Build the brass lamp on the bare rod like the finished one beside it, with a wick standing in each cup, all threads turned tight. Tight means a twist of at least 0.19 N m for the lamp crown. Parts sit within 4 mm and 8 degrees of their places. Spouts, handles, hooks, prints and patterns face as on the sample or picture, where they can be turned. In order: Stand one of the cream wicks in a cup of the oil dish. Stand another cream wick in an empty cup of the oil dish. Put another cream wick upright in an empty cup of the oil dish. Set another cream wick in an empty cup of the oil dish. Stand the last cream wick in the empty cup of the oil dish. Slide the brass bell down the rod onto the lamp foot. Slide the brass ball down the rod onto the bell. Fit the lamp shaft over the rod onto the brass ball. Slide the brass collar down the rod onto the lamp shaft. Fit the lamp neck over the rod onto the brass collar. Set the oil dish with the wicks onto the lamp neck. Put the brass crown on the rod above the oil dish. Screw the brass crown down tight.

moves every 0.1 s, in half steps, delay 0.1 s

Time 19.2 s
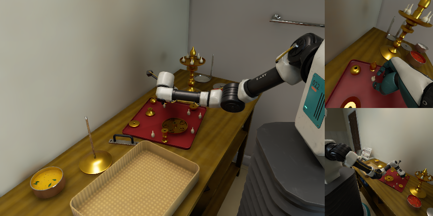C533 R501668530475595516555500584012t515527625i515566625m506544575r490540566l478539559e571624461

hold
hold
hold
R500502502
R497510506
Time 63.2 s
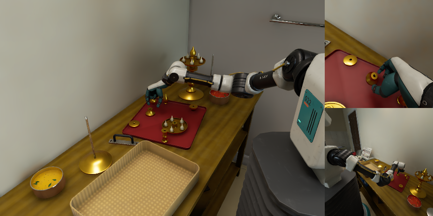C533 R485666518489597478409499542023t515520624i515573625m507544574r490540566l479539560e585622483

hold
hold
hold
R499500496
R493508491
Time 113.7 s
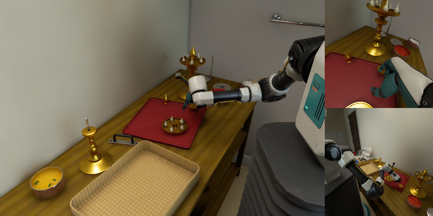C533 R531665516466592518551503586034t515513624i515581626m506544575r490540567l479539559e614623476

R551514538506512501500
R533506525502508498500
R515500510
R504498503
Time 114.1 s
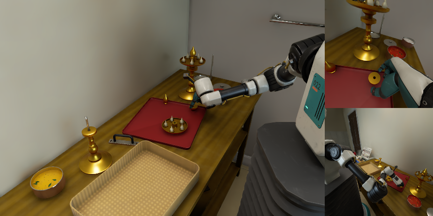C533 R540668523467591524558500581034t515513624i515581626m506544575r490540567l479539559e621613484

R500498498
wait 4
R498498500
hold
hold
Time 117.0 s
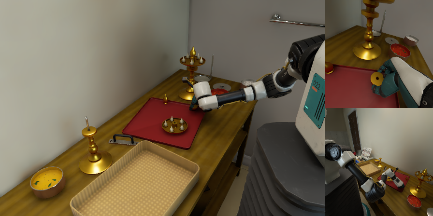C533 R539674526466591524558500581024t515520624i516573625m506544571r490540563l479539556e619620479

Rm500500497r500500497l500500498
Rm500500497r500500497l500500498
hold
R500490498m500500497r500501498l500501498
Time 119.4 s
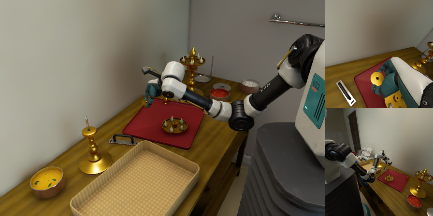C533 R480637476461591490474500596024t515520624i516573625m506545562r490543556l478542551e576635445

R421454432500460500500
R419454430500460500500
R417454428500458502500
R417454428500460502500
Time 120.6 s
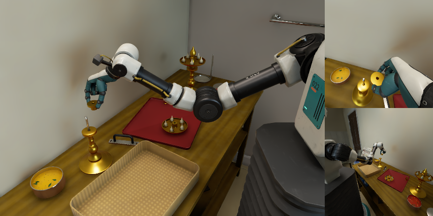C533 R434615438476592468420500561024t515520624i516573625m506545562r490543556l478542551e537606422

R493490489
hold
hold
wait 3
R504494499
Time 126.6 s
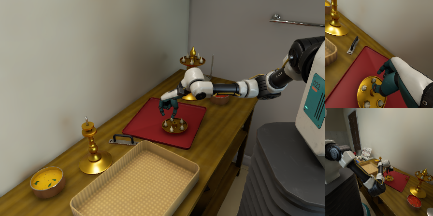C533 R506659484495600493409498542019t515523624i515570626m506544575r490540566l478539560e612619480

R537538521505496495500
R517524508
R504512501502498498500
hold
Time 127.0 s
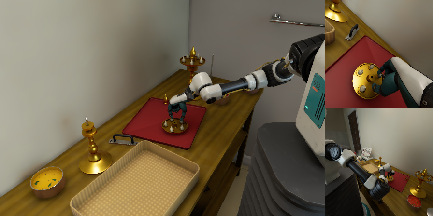C533 R515667489498600496408500539019t515523624i515570626m506544575r490540566l478539560e619610486

hold
hold
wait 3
R496496499
hold
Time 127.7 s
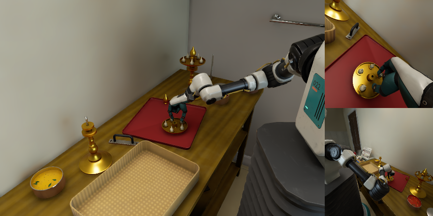C533 R515668489499600497408500538019t515523624i515570626m506544575r490540566l478539560e619611486

hold
R500498498
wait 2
R497502495
R491508491
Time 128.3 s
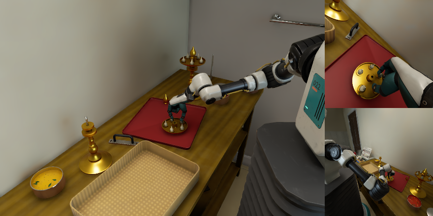C533 R515668489498600497408500538019t515523624i515570626m506544575r490540566l478539560e619611486

R488518488
R488526488
R491526491
R495520493
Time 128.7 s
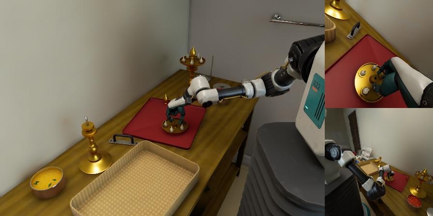C533 R513672488499600497408500538019t515523624i515570626m506544575r490540566l478539560e617621478

hold
R500502498
hold
Rt500506500i500494500
hold
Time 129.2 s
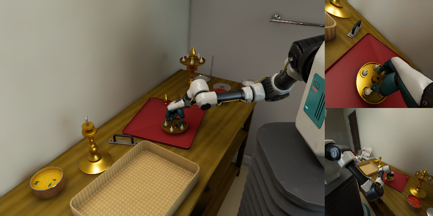C533 R513674487499600497408500538019t515523624i515570626m506544575r490540566l478539560e617622477

Rt500506500i501493500
Rt499500500i501494500
Rt500504499i501495499
Rt501513497i502487496m500500497r500500498l501500498
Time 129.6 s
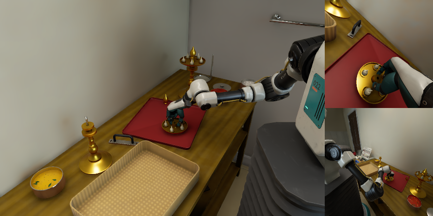C533 R513674487498600497408500538012t515527625i516564626m506544575r490540566l478539560e617622477

Rt502521493i503481492r500500497
Rt502523492i503480492m500500497r500500497l501500497
Rt503523492i503479492m500500497r500500497
Rt503522493m500500497r500500497l501500497
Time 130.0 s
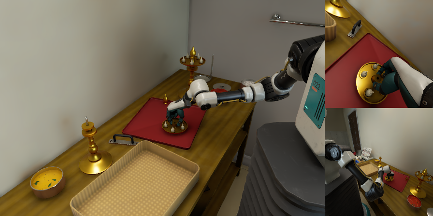C533 R513674487499600497408500538009t514529624i516563625m507544571r490540563l479539557e617622477

Rm500500497r500500497
Rt504522493m500500497r500500497l500500498
Rm500500497r500501497l500500498
hold
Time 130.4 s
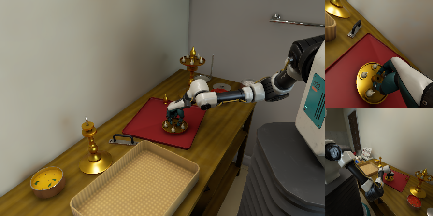C533 R513674487499600497408500538009t514529624i516562625m507544567r490540559l479539554e617622477

R500492498m500500497r500501498l500501498
R500484498
R498470498
R495452495m500501498r499501499l500501499
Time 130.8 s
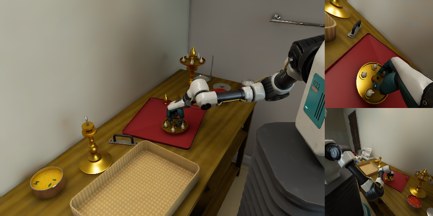C533 R513673487498600497408500538009t515529624i515562625m507544564r491541557l479540552e617622477

R480438485
R458432472500496500500
R434432456500494500500t504522493r500502499l500501500
R419432446500492500500
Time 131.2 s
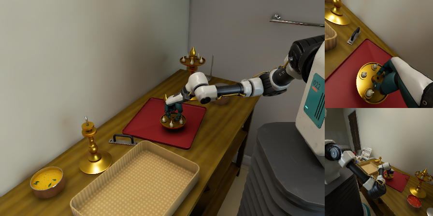C533 R508662484498600497407500537010t515529624i515562625m507545562r490542556l478541551e610622477

R413432443500492500500
R413432443500490500500
R415432445500488500500
R415430443502488500500
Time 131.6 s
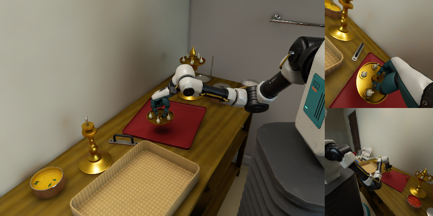C533 R494652476499600497406500533010t515529624i515562625m507545562r490543556l478542551e593631465

R417430444502488500500
R415430443500488500500
R415428443500488500500
R417430444500488502500
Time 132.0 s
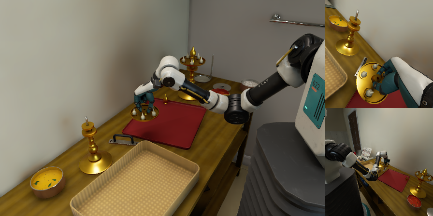C533 R477639465499600497403500525010t515529624i515562625m507545562r490543556l478542551e570630449

R417430444502488502500
R417430446502490502500
R417430446500490500500
R423434447500492500500
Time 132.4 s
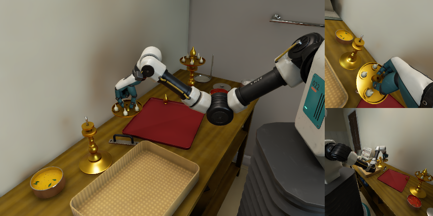C533 R459626454499600497401500517010t515529624i515563625m507545562r490543556l478542551e547617434

R434442454500494500500
R445448460502494502500
R460460472
R473472480500498502500
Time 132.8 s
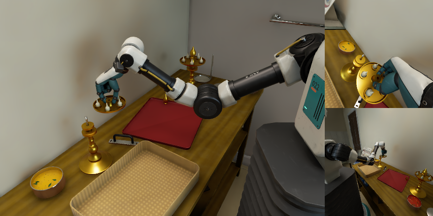C533 R446616446500600497401500512010t515529624i515563625m507545562r490543556l478542551e537605427

R488484488
hold
R501494496
Rt504522493i503480493
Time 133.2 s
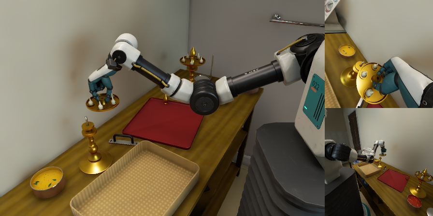C533 R443614444500600497401500512010t515529624i515563625m507545562r490543556l478542551e536603426

hold
hold
hold
R504494499
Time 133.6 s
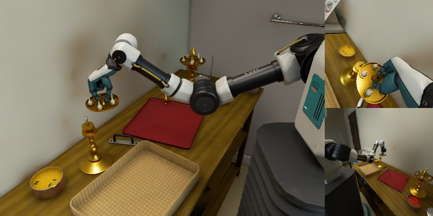C533 R443614444499600497401500512009t516530624i515563625m507545562r490543556l478542551e536603426

R506494499
hold
hold
hold
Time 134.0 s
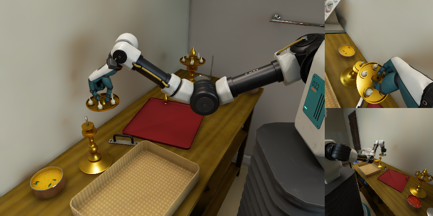C533 R444613444499600497401500512009t516530624i515563625m507545562r490543556l478542551e536603426

R497496490
R489498480500502500500
R475498464500504500500
R460500452500508500500
R452502441500508500500
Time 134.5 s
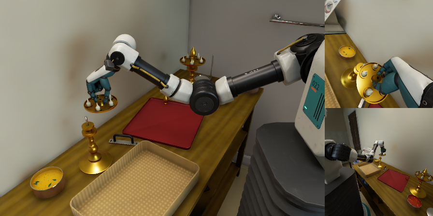C533 R441614441500600497401500513009t516530624i515563625m507545562r490543556l478542551e535601424

R450504438502508500500
R461508450502506502500
R477512466502506502500
R492520485
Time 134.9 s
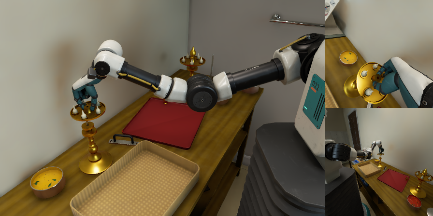C533 R432616431500600497402500518009t516530624i515563626m507545562r490543556l478542551e531593416

R499524494
R502534498
R502540498
R502534498
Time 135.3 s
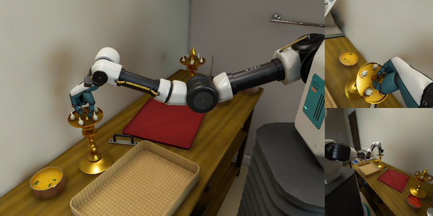C533 R430621429499600497402500520009t516530624i515563626m507545562r490543556l478542551e531593415

R504526499t502516495i503484495
R502510498t501506499i501494499
Rt500499500i500501500
Rt500497500i499503500
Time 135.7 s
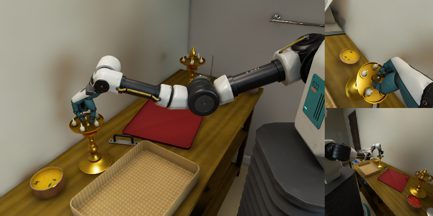C533 R430627429499600497402499520010t516529624i515564626m507545562r490543556l478542551e532596415

Rt500495500i499505500
Rt500493500i500507500m500499505r500498504l501498502
Rt499496500i500505500m500499506l500499503
Rm500500506r500498507l501498505
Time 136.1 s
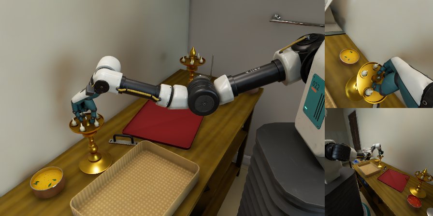C533 R430627429499600497402500520018t516524625i515569626m507545564r490543557l478541552e532596415

Rm499500506r500500504l500499503
Ri500499500m499499505r500500504
Rl500500502
Rm500500502r500500502
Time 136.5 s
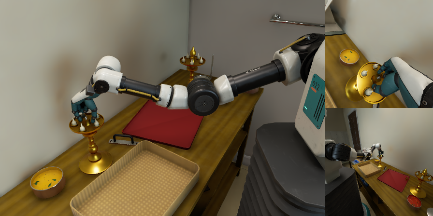C533 R430627429499600497402499520021t515522624i515572626m506544572r490541563l478539556e532596415

Rr500500502
Rl500500502
Rr500499501
Rm500500501l501500501
R504488499
R504476499
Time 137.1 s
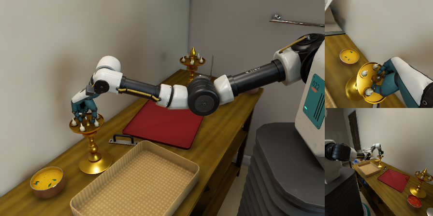C533 R430627429499600497402500520020t515522624i515571626m506543574r490540566l478539559e532596415

R507458505t500498500i500502500
R514440516
R531448541500504500500t500499500
R549480570500506500500
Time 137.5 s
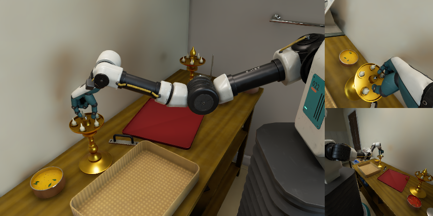C533 R432619431499600497402499520023t515521624i515573626m506543574r490540566l479539559e532595417

R562514590500508498500
R565526598500510498500
R565526598500512498500
R565526596500512500500
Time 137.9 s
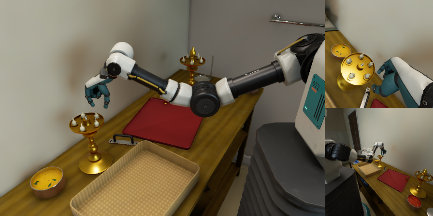C533 R443621448499600497403500526023t515521624i515573626m506543574r490540566l479539559e538607428

R565524596500512500500
R567526598502514500500
R567524598502514498500
R565526596500514498500
